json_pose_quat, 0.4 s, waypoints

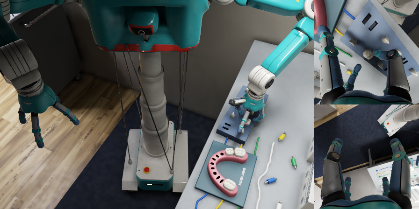R 555 -218 405, 0 0 -100, 0 100 0, 126, tips 0 -73 123, 72 0 123, 0 72 123, -72 0 123. L 276 415 89, 1 0 -100, -51 -86 0, 43, tips 0 28 123, 93 0 112, 0 -28 123, -93 0 112. Base. Camera 982 114 988, -64 -6 -76, -5 100 -3
{"right": {"position": [0.555, -0.218, 0.405], "rotation": [0.001, 0.000, -1.000, 0.000], "gripper": 0.126, "thumb": [0.000, -0.073, 0.123], "index": [0.072, 0.000, 0.123], "middle": [0.000, 0.072, 0.123], "ring": [-0.072, 0.000, 0.123]}, "left": {"position": [0.276, 0.415, 0.089], "rotation": [0.000, 0.965, -0.263, 0.005], "gripper": 0.043, "thumb": [0.000, 0.028, 0.123], "index": [0.093, 0.000, 0.112], "middle": [0.000, -0.028, 0.123], "ring": [-0.093, 0.000, 0.112]}, "base": [0.000, 0.000, 0.000]}

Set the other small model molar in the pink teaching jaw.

{"right": {"position": [0.555, -0.219, 0.405]}, "left": {"position": [0.268, 0.420, 0.076], "rotation": [0.000, 0.966, -0.257, 0.006], "index": [0.095, 0.000, 0.109], "ring": [-0.094, 0.000, 0.110]}}
